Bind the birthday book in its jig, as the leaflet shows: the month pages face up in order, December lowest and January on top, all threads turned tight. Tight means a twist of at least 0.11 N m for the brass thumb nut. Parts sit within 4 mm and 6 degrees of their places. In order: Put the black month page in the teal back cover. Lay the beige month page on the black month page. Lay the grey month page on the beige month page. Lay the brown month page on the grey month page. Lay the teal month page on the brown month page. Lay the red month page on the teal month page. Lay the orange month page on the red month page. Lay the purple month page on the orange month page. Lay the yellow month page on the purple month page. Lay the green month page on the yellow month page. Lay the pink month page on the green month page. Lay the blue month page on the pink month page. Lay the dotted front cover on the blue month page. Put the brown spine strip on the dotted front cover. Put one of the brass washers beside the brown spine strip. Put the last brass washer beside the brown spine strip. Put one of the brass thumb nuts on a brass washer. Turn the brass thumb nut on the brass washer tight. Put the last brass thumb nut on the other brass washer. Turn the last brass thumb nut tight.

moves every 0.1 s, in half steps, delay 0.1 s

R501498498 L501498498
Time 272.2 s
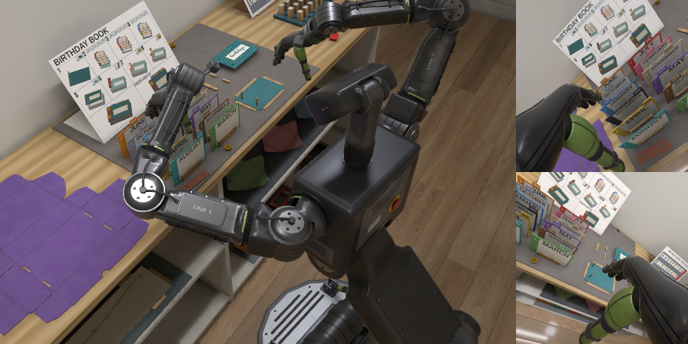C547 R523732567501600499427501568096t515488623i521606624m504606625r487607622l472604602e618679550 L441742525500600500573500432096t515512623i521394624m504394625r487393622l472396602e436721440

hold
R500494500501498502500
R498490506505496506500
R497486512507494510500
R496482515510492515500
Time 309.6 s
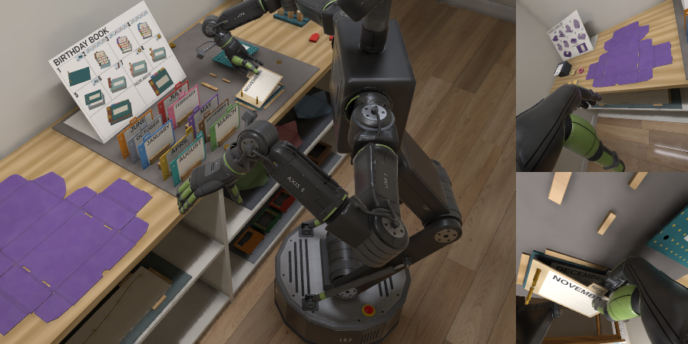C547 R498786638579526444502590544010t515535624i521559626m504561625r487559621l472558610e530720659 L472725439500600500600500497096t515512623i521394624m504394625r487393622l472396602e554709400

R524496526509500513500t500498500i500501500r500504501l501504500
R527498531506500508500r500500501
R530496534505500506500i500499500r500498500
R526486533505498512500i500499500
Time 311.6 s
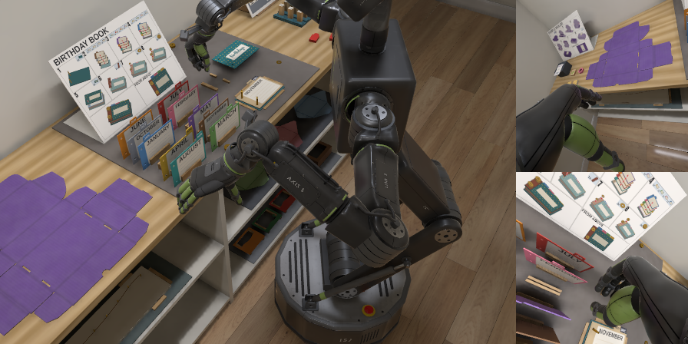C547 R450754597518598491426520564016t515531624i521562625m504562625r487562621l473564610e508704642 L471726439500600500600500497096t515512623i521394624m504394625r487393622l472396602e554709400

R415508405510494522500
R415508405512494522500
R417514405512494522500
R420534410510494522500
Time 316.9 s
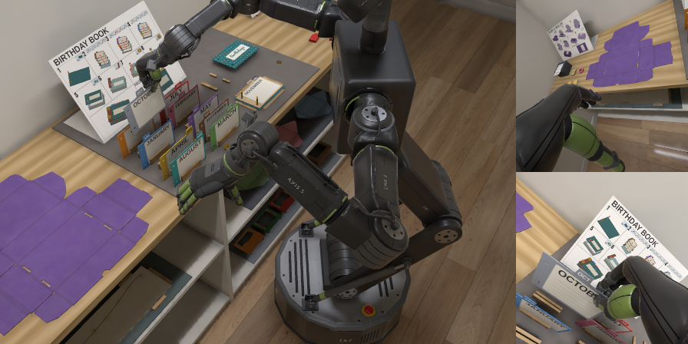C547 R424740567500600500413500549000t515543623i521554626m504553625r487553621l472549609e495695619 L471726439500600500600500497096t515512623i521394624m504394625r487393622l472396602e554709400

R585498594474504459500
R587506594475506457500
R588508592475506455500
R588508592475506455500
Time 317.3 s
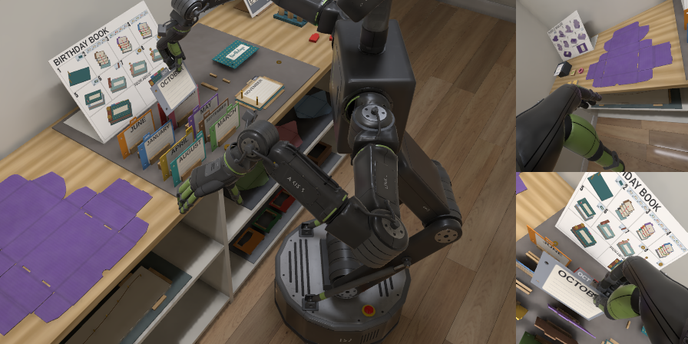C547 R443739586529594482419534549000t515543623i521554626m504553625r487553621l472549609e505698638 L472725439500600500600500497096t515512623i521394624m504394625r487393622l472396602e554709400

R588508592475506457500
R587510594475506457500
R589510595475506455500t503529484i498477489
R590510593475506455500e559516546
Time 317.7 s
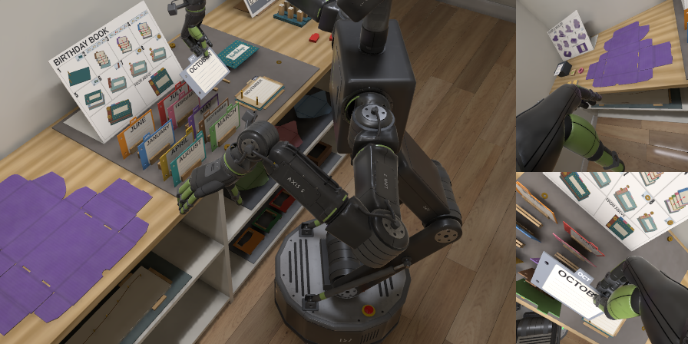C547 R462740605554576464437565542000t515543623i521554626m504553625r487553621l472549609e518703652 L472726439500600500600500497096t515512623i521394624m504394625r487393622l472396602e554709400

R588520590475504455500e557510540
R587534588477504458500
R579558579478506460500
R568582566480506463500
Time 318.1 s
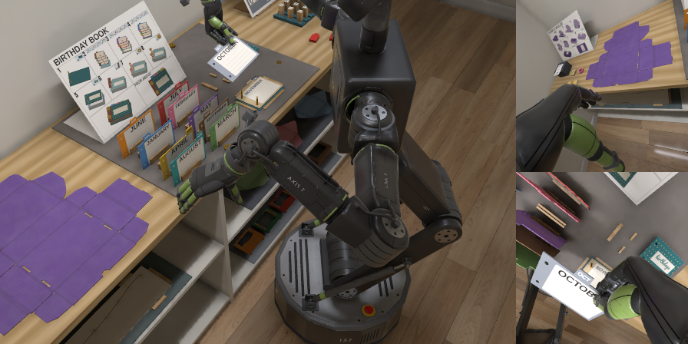C547 R481745624572548450463588530000t515543623i521553626m504553625r487553621l472549609e530708660 L472726439500600500600500497096t515512623i521394624m504394625r487393622l472396602e554709400

R558602552482504468500
R550610544485502473500
R542602535488502478500
R534582527490502483500
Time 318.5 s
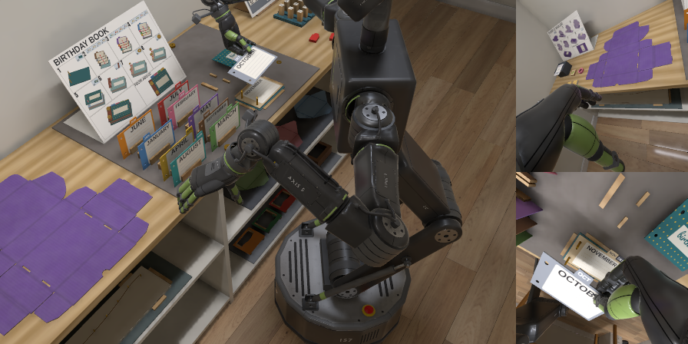C547 R493766635579523443486597518000t515543623i521553626m504553625r487553621l472549609e533717661 L472725439500600500600500497096t515512623i521394624m504394625r487393622l472396602e554709400

R522550517495502488500
R510520507
hold
hold
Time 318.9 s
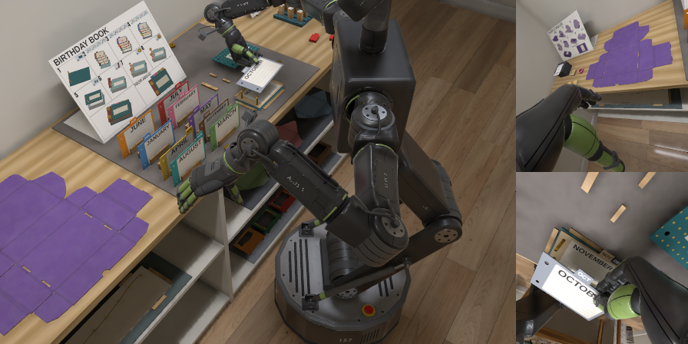C547 R497775638580515442493599515000t515543623i521553626m504553625r487553621l472549609e532720660 L472725440500600500600500497096t515512623i521394624m504394625r487393622l472396602e554709400

hold
hold
hold
R501498498t502529485i498476488m501489494r500499500
hold
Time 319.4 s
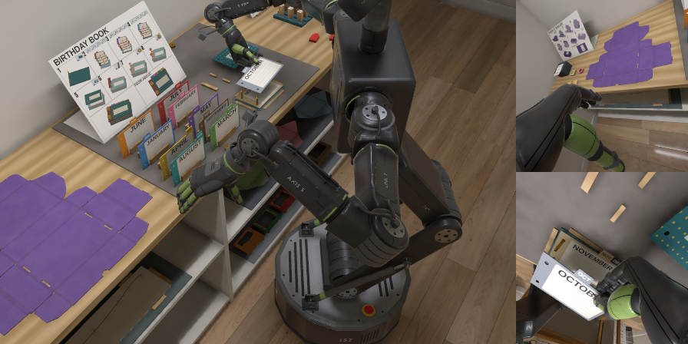C547 R497775638580515442493599516000t515543623i521553626m504553625r487553621l472549609e532720660 L472725439500600500600500497096t515512623i521394624m504394625r487393622l472396602e554709400

hold
hold
R500506500502500501500
R500516500504498499500
R500520500506498500500
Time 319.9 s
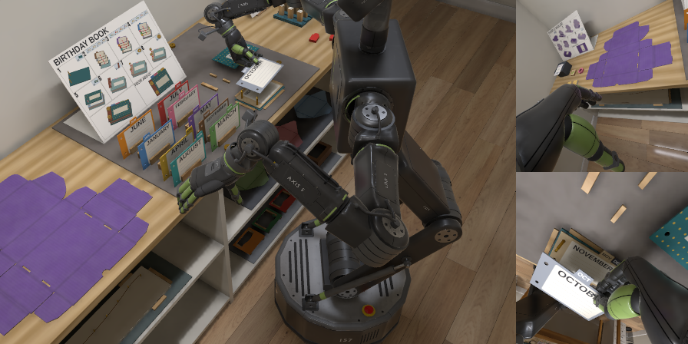C547 R496777638580516442493598516000t515542623i521553626m504553625r487553621l472549609e531720660 L472725439500600500600500497096t515512623i521394624m504394625r487393622l472396602e554709400

R498516499506500500500
R500508500504500499500
R502502501502500501500
hold
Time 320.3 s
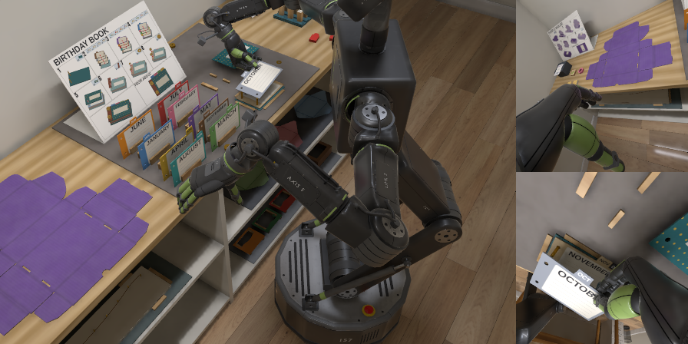C547 R496780638580517443493598520000t515542623i521553626m504553625r487553621l472549609e530721659 L472726439500600500600500497096t515512623i521394624m504394625r487393622l472396602e554709400

hold
R502500499
R502502499502500499500
R502504499
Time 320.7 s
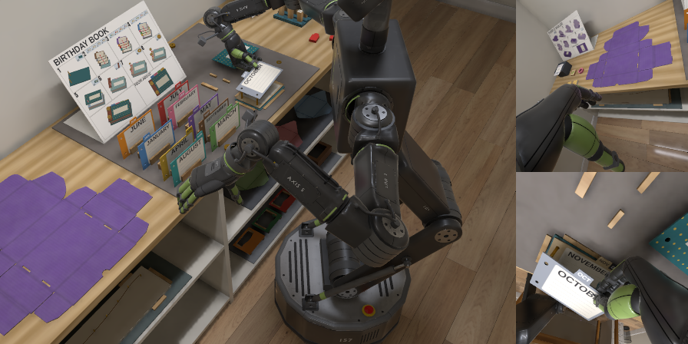C547 R496780638580518443493598521000t515542623i521553626m504553625r487553621l472549609e531721659 L472725439500600500600500497096t515512623i521394624m504394625r487393622l472396602e554709400

R502506499e494498498
R502506501e494498498
R502506501e494500498
R502506499502500499500
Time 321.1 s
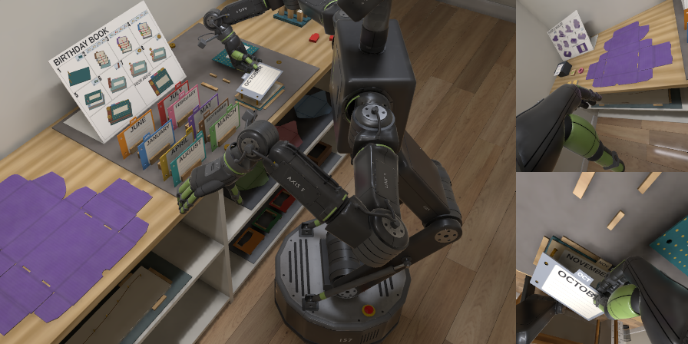C547 R496782638580518443494598521000t515542623i521553626m504553625r487553621l472549609e530721659 L472725439500600500600500497096t515512623i521394624m504394625r487393622l472396602e554709400

R502506499506500495500
R502506499507500496500t502528486i498476488
R502506499507500496500
R502508499507500496500
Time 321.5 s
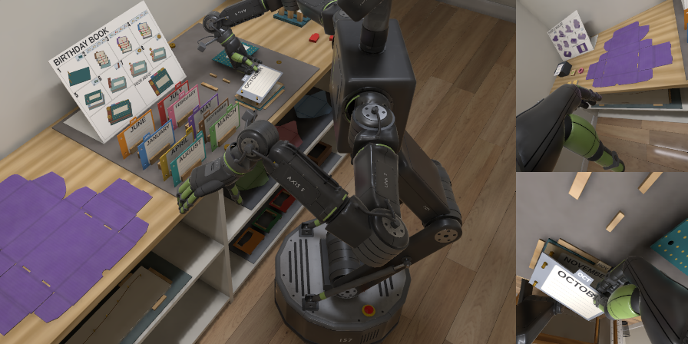C547 R496784637581518444497597526000t515542624i521553626m504553625r487553621l472549609e528721658 L472726439500600500600500497096t515512623i521394624m504394625r487393622l472396602e554709400

R502508501506500495500
R501506498506500495500
R501506498507500496500
hold
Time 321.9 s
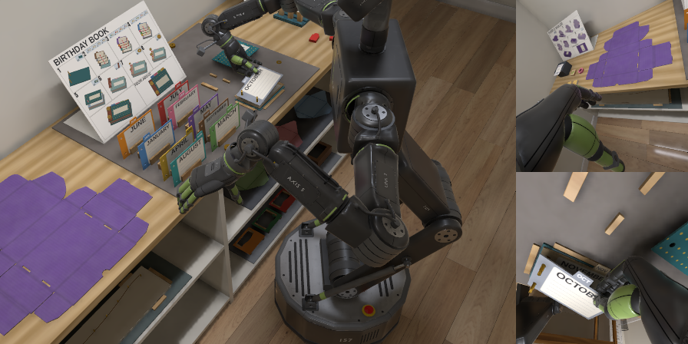C547 R496786637581518445500595531000t515542624i521552626m504553625r487554622l472549609e526722657 L472726439500600500600500497096t515512623i521394624m504394625r487393622l472396602e554709400

hold
hold
R502496501509500498500t501515494i499488495m500494497r500499500
R502496501520500497500t499500500i500499500m500499500r500499500
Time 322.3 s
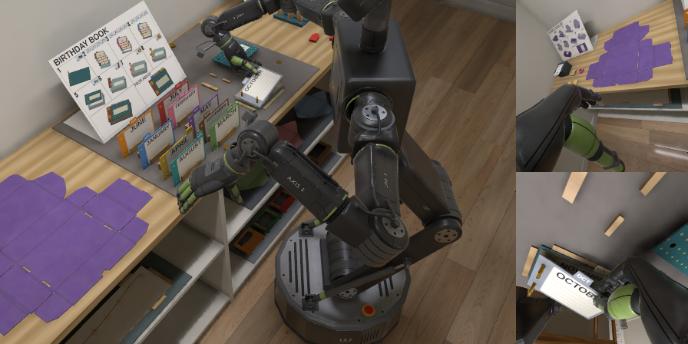C547 R496786637581519445501594533000t515541624i521552626m504553625r487554622l472549609e526722657 L472726439500600500600500497096t515512623i521394624m504394625r487393622l472396602e554709400

R502492499520500504500t500498500i500502500m500502500r500502500l500502500
R506492502518500511500t500497500i500506501m500504500r500504500l500505500
R513492512514500515500t500493500i500511501m500508499r500505500l500511500
R521494521510502515500t500491500i500510500m500508500r500506499l500513500
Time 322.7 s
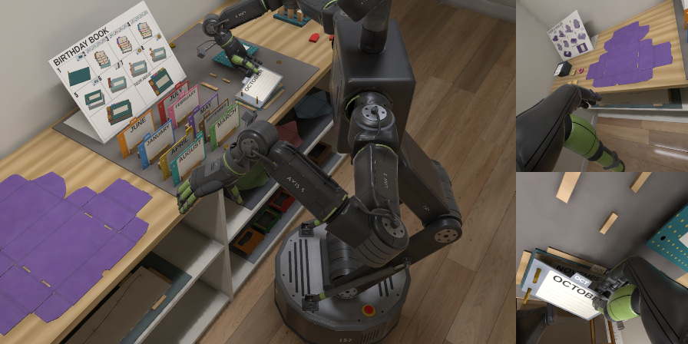C547 R497785638580531449495589546005t515537624i521558627m504557625r487558622l473554609e531719659 L472726439500600500600500497096t515512623i521394624m504394625r487393622l472396602e554709400

R524496526509502513500t500494500i500505499m500505500r501505499
R525496528507500510500t500498500l500506500
R527496531504500507500i500499499
R528494533503500505500
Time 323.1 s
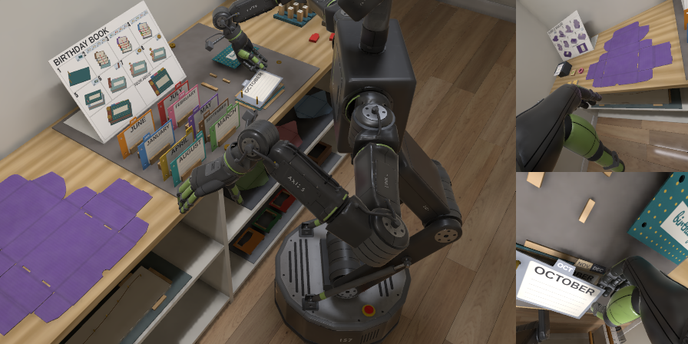C547 R502785644577540450488586550016t515531624i521563626m504562626r488563621l472564609e540717663 L472725439500600500600500497096t515512623i521394624m504394625r487393622l472396602e554709400

R521482529509498513500
R512466522514498525500
R501452504517496536500
R489442482521496542500
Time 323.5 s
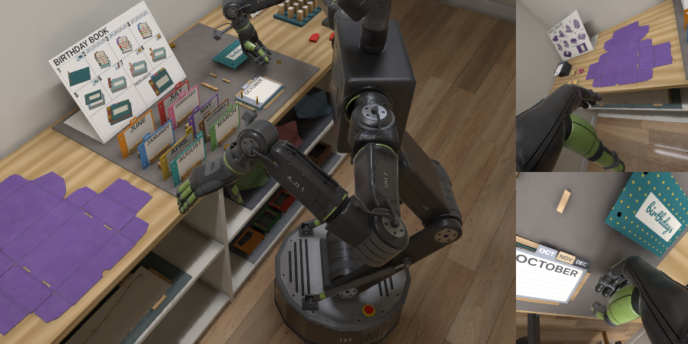C547 R504780649569557455473578557015t515532624i521562625m504562626r488563621l472564609e552713667 L472725440500600500600500497096t515512623i521394624m504394625r487393622l472396602e554709400

R470436445522494540500
R454438414519492535500
R447442397516490532500
R445442395514490529500
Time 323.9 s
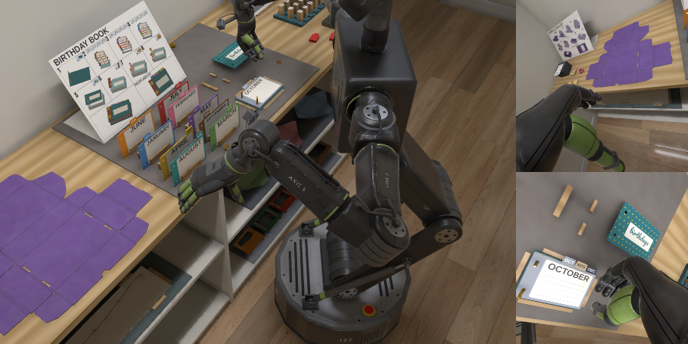C547 R497769636554578467453560565015t515532624i521562625m504562626r488563621l472564609e554712667 L472725439500600500600500497096t515512623i521394624m504394625r487393622l472396602e554709400

R447444395514490529500e426480481
R448448393514490531500e415474471
R449458389515490534500
R451472388519488537500
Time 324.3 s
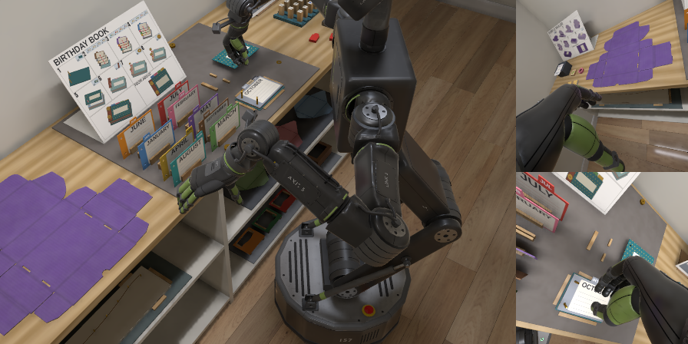C547 R483757610533593483434536566015t515532624i521562625m504562626r488563621l472564609e533707661 L472726439500600500600500497096t515512623i521394624m504394625r487393622l472396602e554709400

R455494389520486539500
R458516392521486542500
R463532398521486543500e401494417
R469536408519488541500e410480409
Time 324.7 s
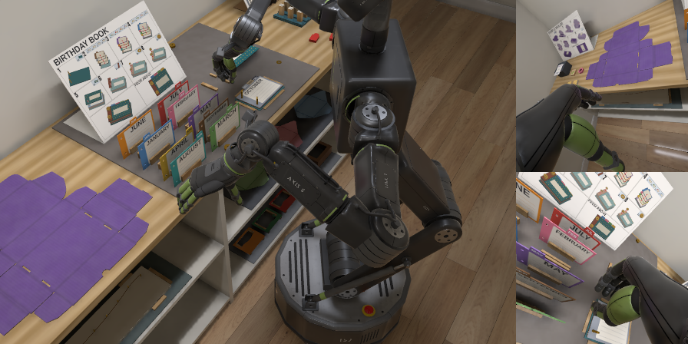C547 R472760587504600501421502561015t515532624i521562625m504562626r488563621l472564609e511705645 L472726439500600500600500497096t515512623i521394624m504394625r487393622l472396602e554709400

R483524443511492526500e445484438
R497506482503496511500
R503500503499500502500
hold
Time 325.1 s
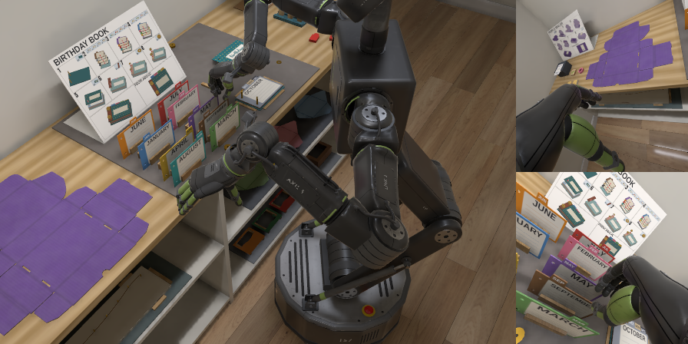C547 R469763580491599506419489558015t515532624i521562625m504562626r488563621l472564609e504703637 L472726439500600500600500497096t515512623i521394624m504394625r487393622l472396602e554709400

R501500502
R504512501
R506528502
R505534504
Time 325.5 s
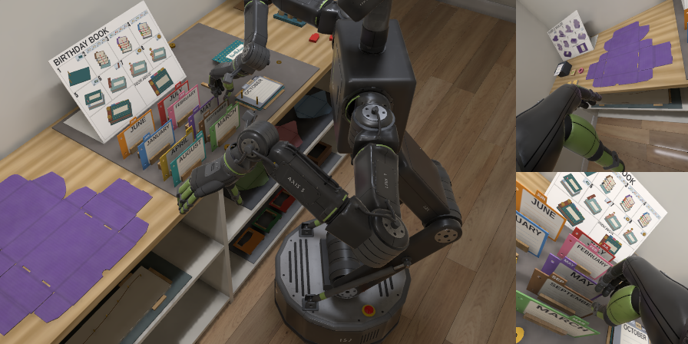C547 R470766580492599506419490558015t515532624i521562625m504562626r488563621l472564609e503705637 L472726439500600500600500497096t515512623i521394624m504394625r487393622l472396602e554709400

R503534505
R501534502
R502532501
R502518501
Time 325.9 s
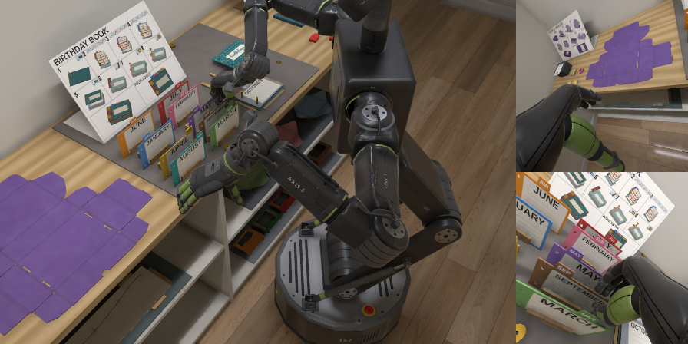C547 R470774580492599506419490558015t515532624i521562625m504562626r488563621l472564609e502709636 L472726439500600500600500497096t515512623i521394624m504394625r487393622l472396602e554709400

R501504502
Rt501499500
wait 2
Rt500498501
Rt500503501i500496501m500494500r500496500l500495500
Ri500496500
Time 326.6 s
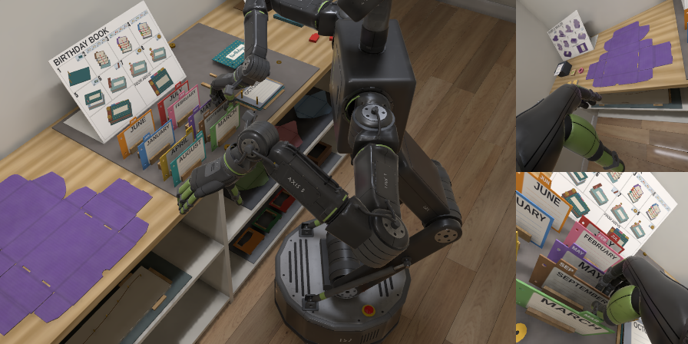C547 R470775580492599506419490558014t515532625i521561625m504561626r488562621l472563609e503710636 L472726439500600500600500497096t515512623i521394624m504394625r487393622l472396602e554709400

Rt500506500i500495500m500494500r500496500l500495500
Rt500506500i500493500m500494500r500496500l500495500
Rt500506500i500495500m500494500r500496500l500495500
Rt500506499i500494499m500499499r500496500l500495500
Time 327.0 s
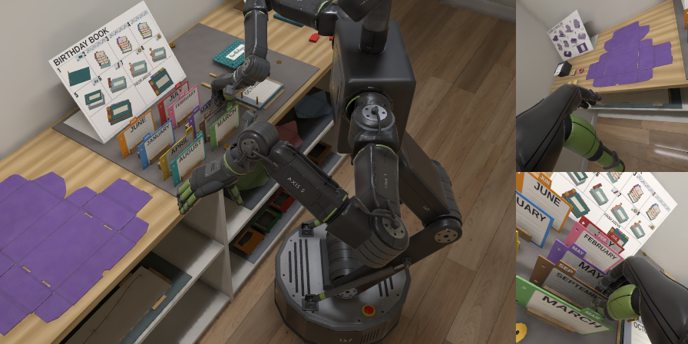C547 R470775580492599506419490558001t515539625i521555626m504555627r488557621l472556609e503710636 L472726439500600500600500497096t515512623i521394624m504394625r487393622l472396602e554709400

Rt500508497i500495498m500497498r500492500l500494500
R504500501t502519491i499490495m501494496
R504490501t504530484i498483492m501490495r500496498
R504470501t504531483i498483492m501490495r501493497
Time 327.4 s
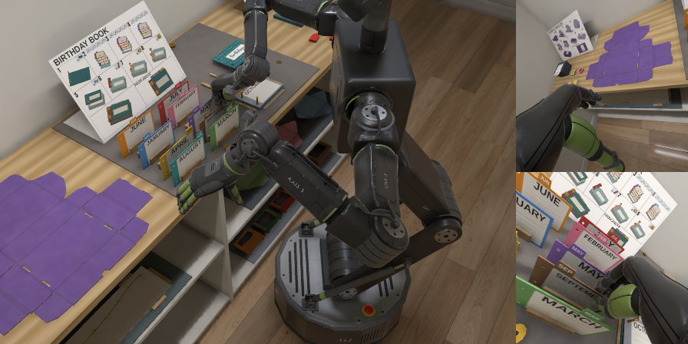C547 R470775580492599506419490558000t515542624i520554625m504554626r487554623l472551609e503710636 L471726439500600500600500497096t515512623i521394624m504394625r487393622l472396602e554709400

R504438501499498502500i500482492m501489495r501492496
R504408501499492502500i503482492r501494497
R505388506499488498500r501494497
R505376512497484495500i501479490m500492496r500499500
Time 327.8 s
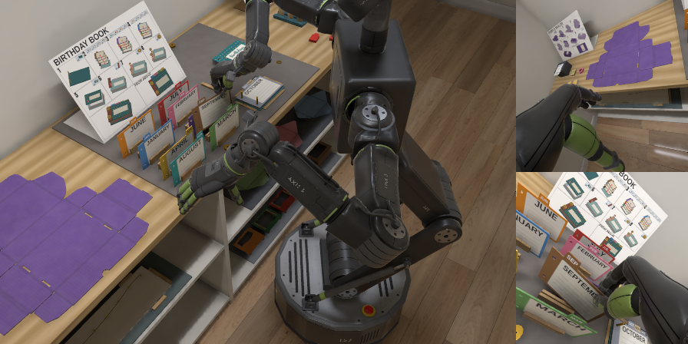C547 R470757581492600505416490554000t518543623i522555626m505552625r488550620l472551609e506700640 L472726439500600500600500497096t515512623i521394624m504394625r487393622l472396602e554709400

R518394539492486485500
R536434577482494470500
R549466604476502460500t500529484i498480490r501498499
R555482612474506455500
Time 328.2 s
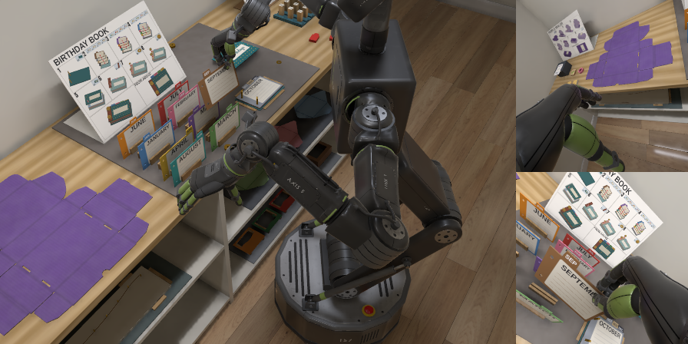C547 R477741594511599494414513549000t518543623i521555626m505552625r487550621l472551609e525696655 L472726439500600500600500497096t515512623i521394624m504394625r487393622l472396602e554709400

R552492607474506455500
R548500599474506455500
R543514589476506453500t500528485i500478490
R533532578476506453500
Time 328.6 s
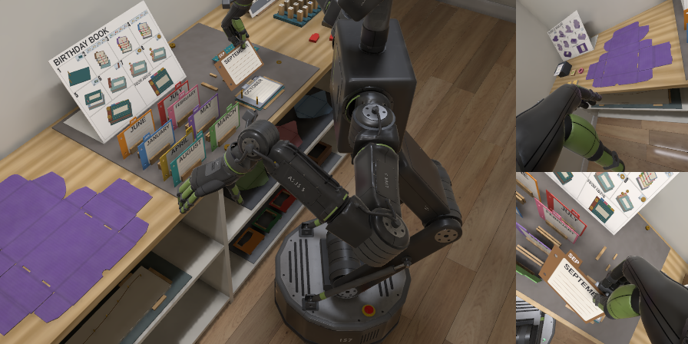C547 R489740615543586473427550547000t517544623i519555626m505552625r488549620l472551609e544703665 L472725439500600500600500497096t515512623i521394624m504394625r487393622l472396602e554709400

R524552567476506453500
R517566557475506455500
R513578548475506455500e488512497
R511584543475506455500t498528485i497480490m500493496
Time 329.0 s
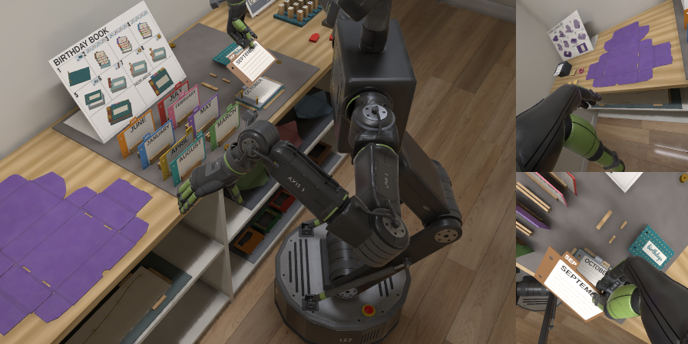C547 R493751626564564458449577538000t518543623i522555626m505552625r488550621l472551609e546707666 L472725439500600500600500497096t515512623i521394624m504394625r487393622l472396602e554709400

R509586540475508455500
R510588538475508455500
R509578534478506460500
R509562528482504470500
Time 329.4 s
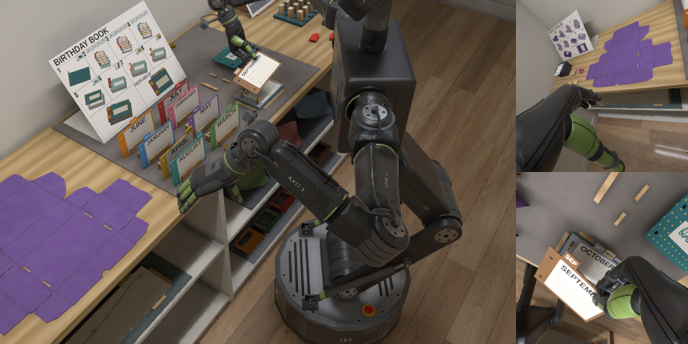C547 R496771635579526444484596522000t518543623i522555626m504552625r488550621l472551609e535714662 L472725439500600500600500497096t515512623i521394624m504394625r487393622l472396602e554709400

R507538519489502480500
R504514507
hold
R502498499
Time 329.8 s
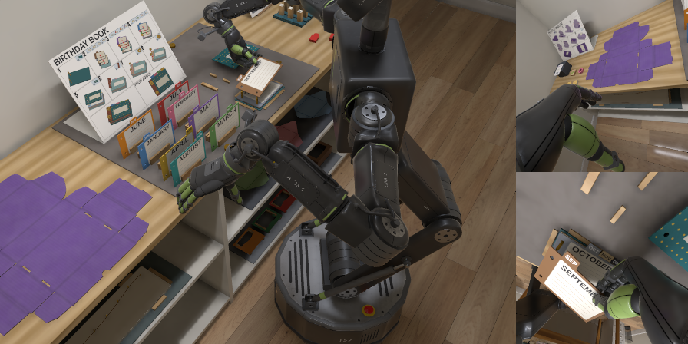C547 R496775637580516442493598517000t517543623i522555626m504552625r488550621l472551609e531717660 L472725439500600500600500497096t515512623i521394624m504394625r487393622l472396602e554708400

hold
R502502501499500502500t497528485i498479490r500497499
R499510502496498507500
R499516502493496510500
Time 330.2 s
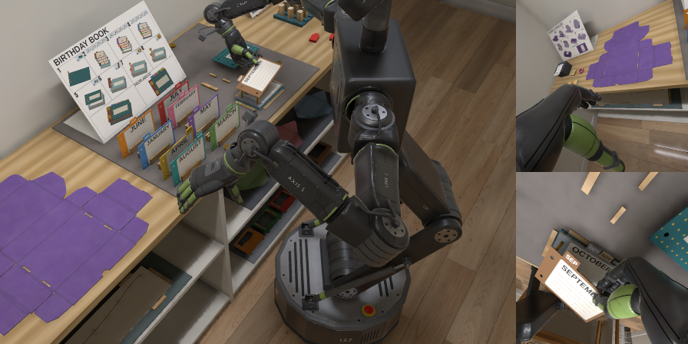C547 R496777638580517443490598516000t516543623i519555626m504552625r488549621l472551609e531717660 L472725439500600500600500497096t515512623i521394624m504394625r487393622l472396602e554708400

R501518502493496510500i500478489r501497498
R502512501493498508500
hold
hold
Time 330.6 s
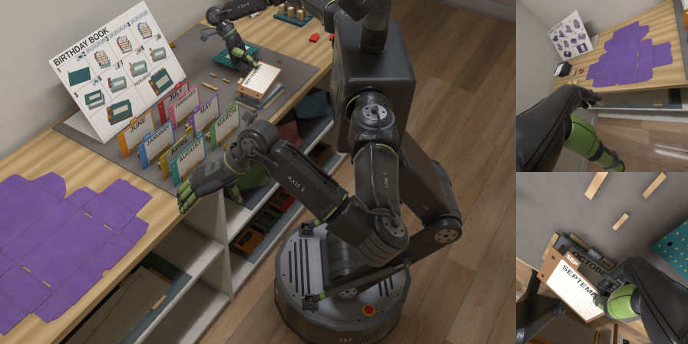C547 R496780638580519443484598511000t516543623i521555626m504552625r488549620l472551609e532718660 L472725439500600500600500497096t515512623i521394624m504394625r487393622l472396602e554709400

Rt497528485m501494497r500498499
hold
R502500501
R502502501496502501500
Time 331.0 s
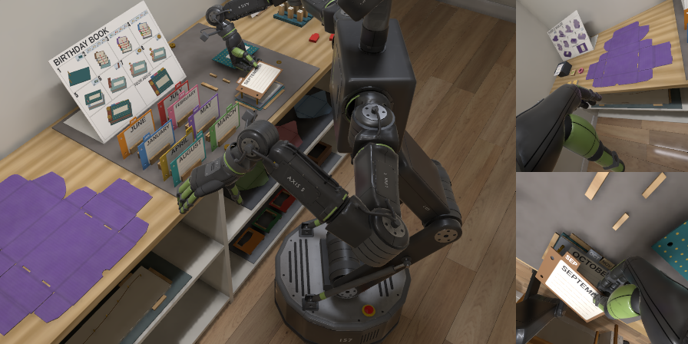C547 R496780638580519443484598511000t516543623i521555626m505552625r488550620l472551609e532718660 L472725439500600500600500497096t515512623i521394624m504394625r487393622l472396602e554709400

R502504501495504503500
R502504501
R502506501
R502506499501500498500
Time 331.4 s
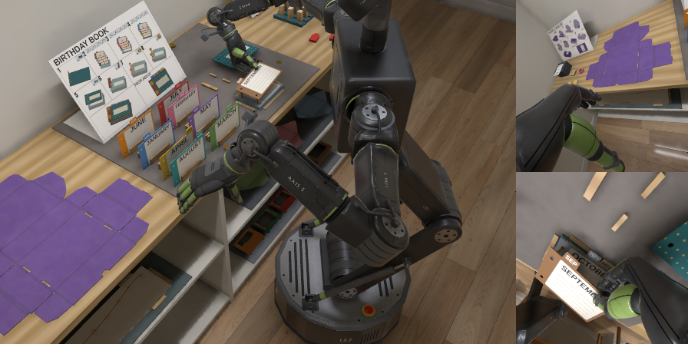C547 R496781638579519442483598509000t516543623i521555626m505552625r488550620l472551609e532719660 L472725439500600500600500497096t515512623i521394624m504394625r487393622l472396602e554709400

R502506499
R502506501505500497500
R502508501505500497500t496527486r501497498
R502508499505500497500
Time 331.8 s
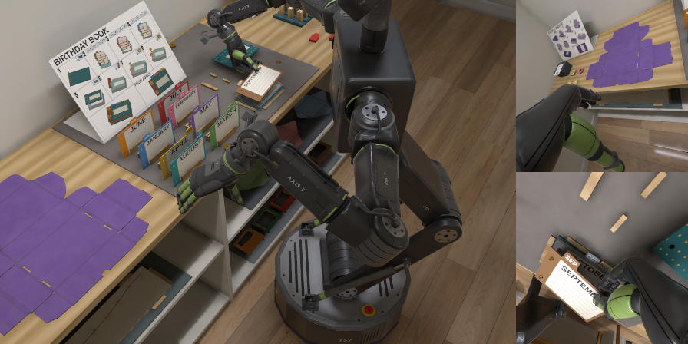C547 R496783638579518442486598512000t516543623i521554625m505552625r488550620l472551609e531720660 L472725439500600500600500497096t515512623i521394624m504394625r487393622l472396602e554708400

R502508499506500495500
R502506499506500495500
R502506499505500497500
R502506499507500498500
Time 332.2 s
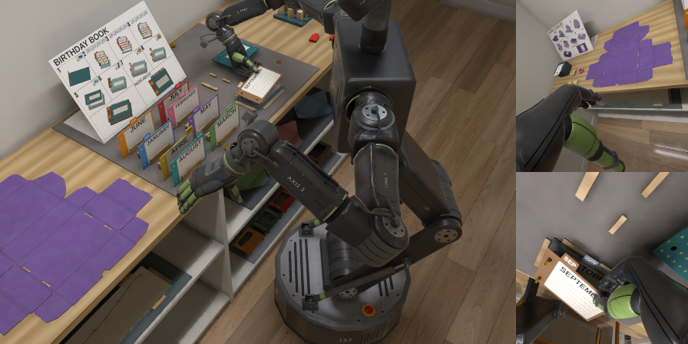C547 R496785638580518443488598516000t516543623i521554625m505552625r488551620l472551609e530720659 L472726439500600500600500497096t515512623i521394624m504394625r487393622l472396602e554709400

R501504498505500497500
R500502500
R502500501
hold
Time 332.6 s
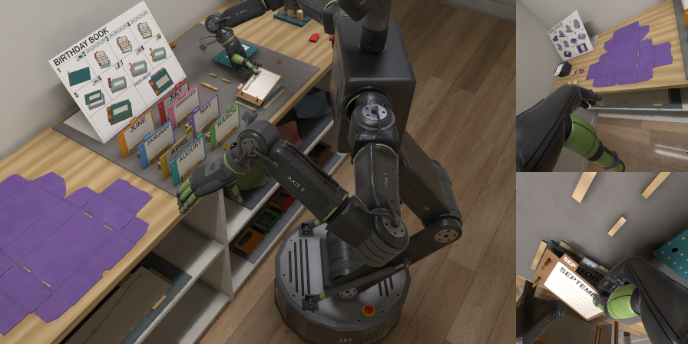C547 R496786638580519443490598518000t516543623i521554625m505552625r488551620l472551609e529721658 L472726439500600500600500497096t515512623i521394624m504394625r487393622l472396602e554709400

hold
R502498501513500491500t497515494i499489496m500497499r500498499
R502498499526500483500t499500500i500499500m500499500r500499500e474492488
R501496498526500489500t500498500i500502500m500502500r500502500l500502500
